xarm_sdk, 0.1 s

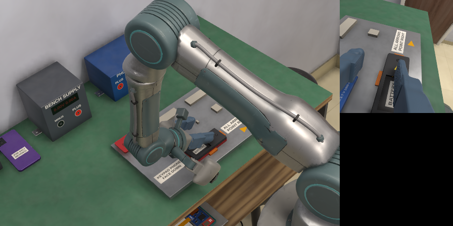R 467 -164 47, -9 -82 -57, -99 15 -7, 55. Camera -180 618 1173, 50 -50 -71, -77 -64 -9
arm.set_servo_cartesian([467.4, -164.4, 46.9, -172.6, -55.2, -105.0])
arm.set_gripper_position(519)

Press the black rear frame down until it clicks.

arm.set_servo_cartesian([466.1, -165.2, 37.3, -172.9, -55.0, -104.8])
